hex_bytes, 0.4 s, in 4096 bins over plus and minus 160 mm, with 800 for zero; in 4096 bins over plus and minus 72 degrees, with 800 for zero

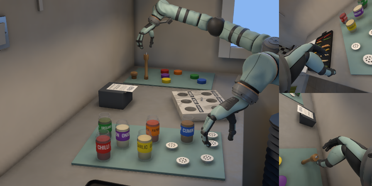R 31 347 1626, 0 100 0, -88 0 -48, 40, tips 12 13 104, 20 65 106, 5 66 105. L 196 393 729, 0 100 0, 93 0 36, 55, tips 12 -5 104, 20 -73 106, 5 -73 105. Base. Camera 530, 0 35 94, 100 1 0

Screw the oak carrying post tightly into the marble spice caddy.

8017FB82D80080080080D800800800800800800800800800800800800800800800516800800800800800800800800800800800800
